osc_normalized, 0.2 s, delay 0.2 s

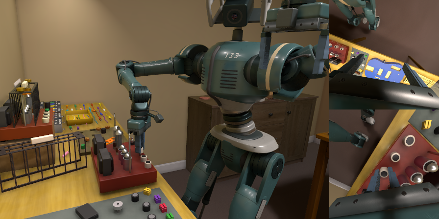R 381 -120 70, 0 0 -100, 78 62 0, 23. L 252 332 408, 0 0 -100, 0 100 0, 110. Base. Camera 767 612 437, -54 -80 -25, -83 56 2

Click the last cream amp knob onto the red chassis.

[-0.001, 0.000, -0.056, 0.000, 0.000, 0.000, 0.99, 0.000, 0.000, 0.000, 0.000, 0.000, 0.000, -1.00, 0.000, 0.000, 0.000]
